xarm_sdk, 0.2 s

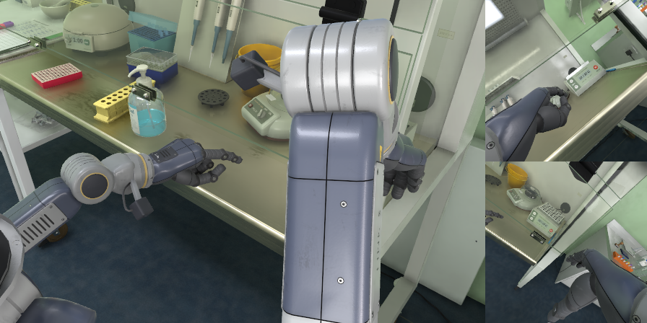R 443 -337 1012, 0 0 -100, 100 0 0, 96, tips 15 -12 123, 21 106 124, 4 106 125, -13 107 122, -28 104 102. L 557 -14 814, 60 -18 -78, -75 22 -63, 0, tips 33 -78 94, 29 -110 121, 5 -40 64, -10 -38 58, -22 -38 55. Camera 68 -479 1348, 63 51 -59, 63 -77 2
right.set_servo_cartesian([442.7, -336.5, 1011.8, -179.9, -0.1, 90.0])
right.set_gripper_position(850)
right.move_thumb(14.9, -12.0, 123.1)
right.move_index(21.1, 105.6, 124.2)
right.move_middle(3.9, 106.3, 125.3)
right.move_ring(-12.6, 106.7, 121.6)
right.move_little(-28.2, 104.3, 102.2)
left.set_servo_cartesian([557.0, -13.5, 814.2, -141.2, -0.2, -106.3])
left.set_gripper_position(0)
left.move_thumb(32.9, -78.0, 94.4)
left.move_index(28.9, -109.6, 121.4)
left.move_middle(5.3, -39.8, 63.7)
left.move_ring(-9.6, -37.6, 58.4)
left.move_little(-22.0, -37.8, 54.5)

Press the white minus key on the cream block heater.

right.set_servo_cartesian([442.8, -336.7, 1011.6, -179.9, -0.1, 90.0])
left.set_servo_cartesian([601.1, -39.3, 812.7, -139.3, -0.1, -106.8])
left.move_thumb(32.9, -78.0, 94.3)
left.move_index(29.1, -110.2, 121.7)
left.move_middle(5.2, -39.7, 64.2)
left.move_ring(-9.7, -37.5, 58.2)
left.move_little(-21.8, -37.8, 54.5)
